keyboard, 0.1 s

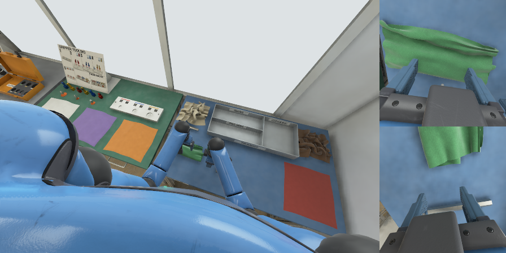R 124 849 270, 0 100 0, 32 0 95, 66. L -36 839 358, 0 100 1, 95 0 -32, 94. Base. Camera 896, 0 86 51, 100 0 0

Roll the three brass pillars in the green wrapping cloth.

L> f1 w1
